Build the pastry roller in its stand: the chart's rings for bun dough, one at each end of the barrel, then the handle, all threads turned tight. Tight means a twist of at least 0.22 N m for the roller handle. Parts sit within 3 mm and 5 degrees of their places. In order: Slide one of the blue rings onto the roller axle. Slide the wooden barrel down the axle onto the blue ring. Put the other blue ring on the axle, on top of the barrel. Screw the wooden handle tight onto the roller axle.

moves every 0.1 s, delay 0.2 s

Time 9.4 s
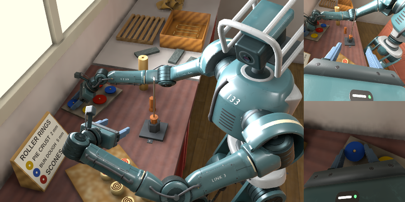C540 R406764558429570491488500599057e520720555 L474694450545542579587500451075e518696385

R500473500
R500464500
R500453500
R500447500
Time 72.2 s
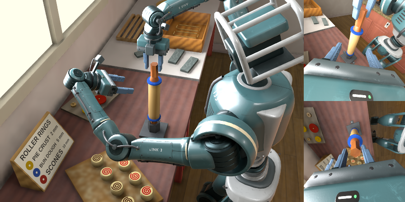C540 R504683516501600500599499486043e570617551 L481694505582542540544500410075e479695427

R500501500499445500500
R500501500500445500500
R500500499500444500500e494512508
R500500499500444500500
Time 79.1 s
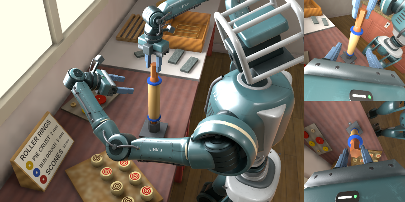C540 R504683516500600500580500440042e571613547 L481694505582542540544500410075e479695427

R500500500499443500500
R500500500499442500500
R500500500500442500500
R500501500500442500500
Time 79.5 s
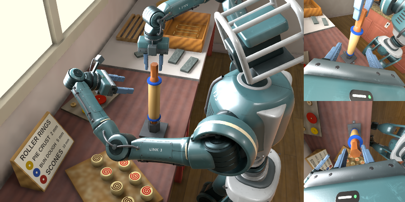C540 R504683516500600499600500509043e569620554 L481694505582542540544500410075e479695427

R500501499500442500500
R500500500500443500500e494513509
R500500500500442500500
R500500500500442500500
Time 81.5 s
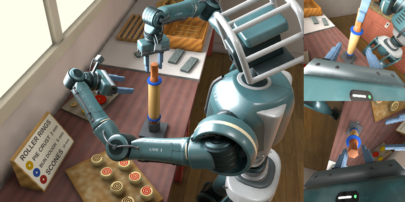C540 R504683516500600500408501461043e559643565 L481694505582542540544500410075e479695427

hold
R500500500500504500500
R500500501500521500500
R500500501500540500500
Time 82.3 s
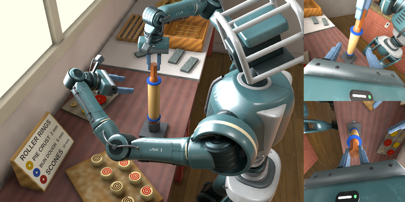C540 R505683517501600500404501527025e561639565 L481694505582542540544500410075e479695427

R500500500500552500500
R499500500500552500500e505488495
R500500500501553500500
R500500500501553501500
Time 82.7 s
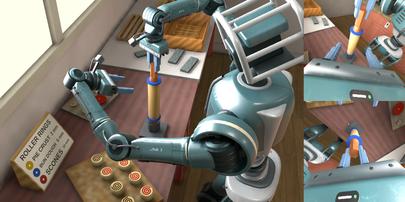C540 R505683517501600500448501585025e563634563 L481694505582542540544500410075e479695427

R500500500501552501500
R499500500501552500500e506486492
R499500501501553500500
R500500500501553500500
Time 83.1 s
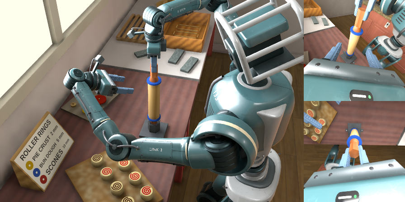C540 R505683516501600499521500598025e565629561 L481694505582542540544500410075e479695427

R500500501501552501500
R500500501501552500500e506484490
R500500501501553500500
R500500500501553500500
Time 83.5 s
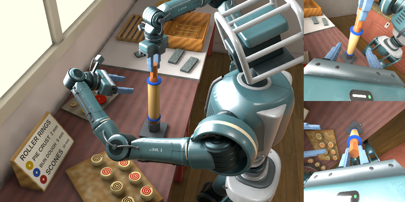C540 R505683516500600499583500556025e568624557 L481694505582542540544500410075e479695427

R500500500501552500500
R500500501501549500500
R500500501501532500500
hold
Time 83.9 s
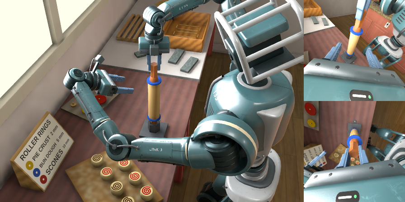C540 R505683516500600499599500486025e570618553 L481694505582542540544500410075e479695427

hold
R499500501
R499500501501502500520 L499500500
L496500498
R499499501500501500540 L492500496
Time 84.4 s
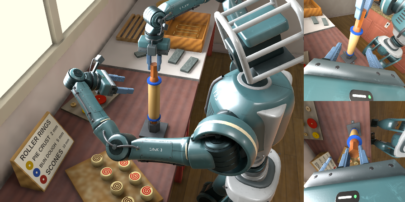C540 R505683516500600499597500476025e570618552 L481694505582542540544500410075e479695427

R500494500500500500534 L489500495
R501486499 L489500494
R502475499e506492493 L489500494
R505469499e510491493 L489500494
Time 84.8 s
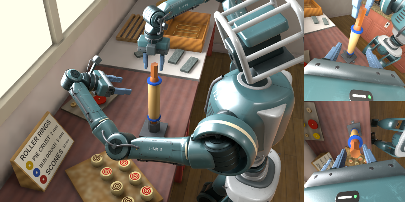C540 R505681517500600500597500475059e571617551 L478694503582542540544500410075e479693427

R518472498e519491499 L489500495
R533480497e528494507 L491499496
R539488497e527501515 L495499498
R536492497e523505516
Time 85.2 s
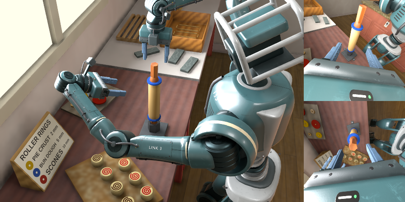C540 R510670516500600500597500475071e578613551 L473694501582542540544500410075e478691427

R526495498
R518497498 L500501500
R509499498
hold
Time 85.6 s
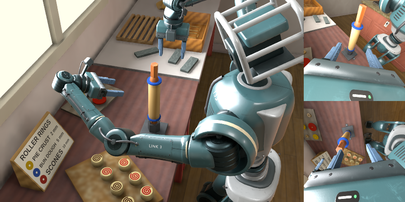C540 R523667515499600500597501475071e587615556 L472694501582542539543500410075e478690427

hold
hold
hold
hold
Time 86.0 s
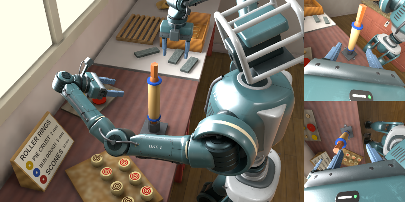C540 R525667515500600500597500475071e587615556 L472694501582542539543500410075e478690427

hold
hold
hold
hold
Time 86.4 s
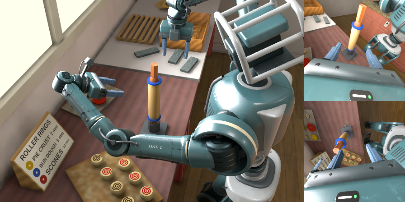C540 R525667515500600500597500475071e587615556 L472694501582542540544500410075e478690427

hold
hold
hold
hold
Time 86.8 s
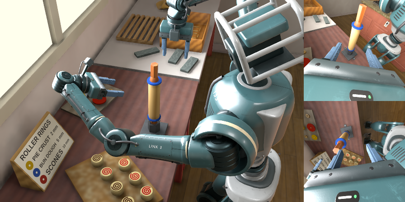C540 R525667515500600500597500475071e587615556 L472694501582542540544500410075e478690427

done
